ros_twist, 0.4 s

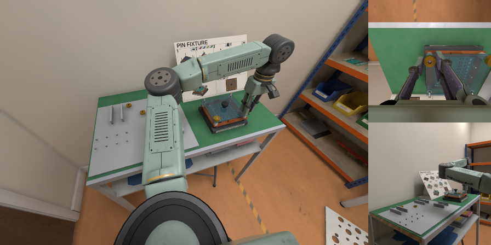R 618 -377 96, 0 0 -100, -12 99 0, 25. Base. Camera 233 -15 503, 66 -13 -74, -19 -98 0

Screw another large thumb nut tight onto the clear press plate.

twist: {linear: {x: -0.002, y: 0.002, z: -0.001}, angular: {x: 0.00, y: 0.00, z: -2.11}}
gripper: {position: 0.000}
cmd_vel: {linear: {x: 0.000, y: 0.000}, angular: {z: 0.000}}
